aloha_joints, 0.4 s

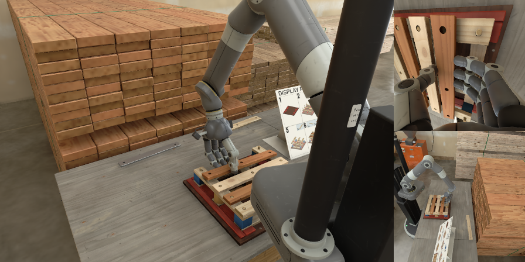R joints -17 39 3 110 -19 58 -11, 456 134 86, -30 -13 -94, 90 29 -33, 34, tips 0 -60 177, 30 -3 167, 0 -3 167, -30 -3 169. Torso joints 855. Base. Camera -364 429 701, 85 -20 -48, -23 -97 0
[-0.305, 0.685, 0.045, 1.923, -0.338, 1.018, -0.199, 0.22, 0.000, -0.060, 0.177, 0.030, -0.003, 0.167, 0.000, -0.003, 0.167, -0.030, -0.003, 0.169, 0.855, 0.000, 0.000, 0.000]

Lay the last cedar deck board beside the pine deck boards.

[-0.309, 0.688, 0.043, 1.926, -0.338, 1.003, -0.193, 0.28, 0.000, -0.069, 0.177, 0.030, 0.003, 0.171, 0.000, 0.003, 0.171, -0.030, 0.004, 0.173, 0.855, 0.000, 0.000, 0.000]
